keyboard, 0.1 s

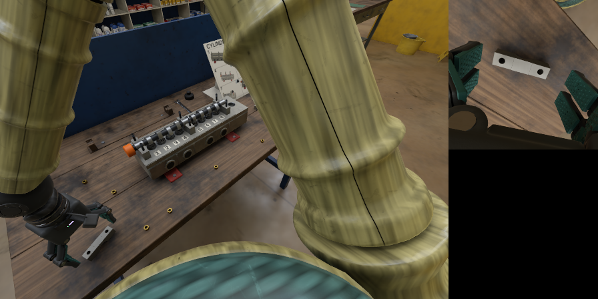R -341 505 168, 0 100 1, -40 0 -92, 100. Base. Camera 570, 0 73 68, 100 0 0

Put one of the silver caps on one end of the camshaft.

> a1 f7
